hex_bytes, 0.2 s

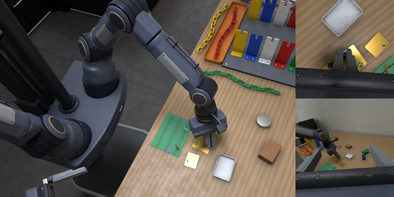R -211 567 121, 94 7 33, 31 13 -94, 110. L 104 840 342, 10 93 -36, -96 0 -28, 6. Camera 1752, -11 83 54, 99 13 0

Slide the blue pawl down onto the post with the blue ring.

8008008008008008000007FB805826800800800EF0
